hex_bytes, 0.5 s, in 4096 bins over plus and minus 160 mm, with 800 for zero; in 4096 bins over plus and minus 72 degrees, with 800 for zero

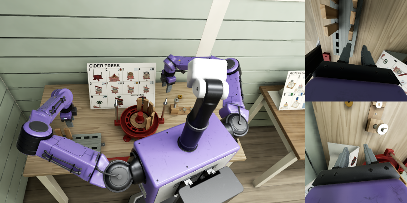R 184 1034 952, 0 100 0, 43 0 -90, 45. L -340 1031 658, 0 100 1, -11 -1 99, 34. Base. Camera 1198, 7 78 63, 100 -9 0

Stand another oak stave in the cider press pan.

80080080080080080084287D7989EA800800800A3C800800800
